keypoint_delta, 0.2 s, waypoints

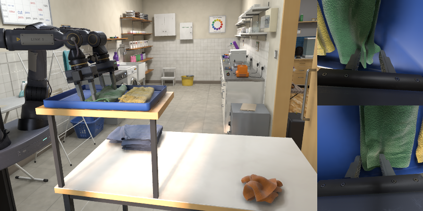R -277 224 946, 17 98 -4, 96 -17 -22, 41. L -233 223 1142, 17 98 -4, -96 18 22, 41. Base. Camera 1415, -1 27 96, 100 3 0

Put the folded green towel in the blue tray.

R495501501490501502509498498 L495500501490501502509498498 B500500500
